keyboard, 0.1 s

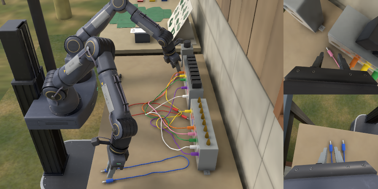R -162 881 715, -33 94 -7, -21 0 98, 22. L 164 881 1463, 30 94 16, 47 0 -88, 46. Base. Camera 1741, -3 59 81, 100 4 0

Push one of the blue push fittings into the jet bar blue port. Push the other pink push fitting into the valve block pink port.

R> d1 f10 e1 L> d1 f9 e1
